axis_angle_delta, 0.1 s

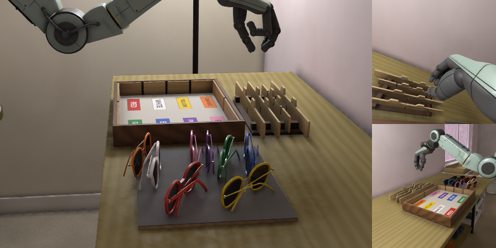R 812 -62 206, 20 2 -98, 93 -32 18, 14, tips 20 39 149, 30 72 150, 8 73 150, -13 48 80. Base. Camera 426 -1301 467, 15 93 -35, 99 -16 0

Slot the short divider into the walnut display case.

position: 2.6 1.9 0.0; rotation: -0.21 0.43 0.88 8.3; gripper: 1.4; thumb: 0.0 0.0 0.0; index: 0.0 0.0 0.0; middle: 0.0 0.0 0.0; ring: 0.0 0.0 -0.1
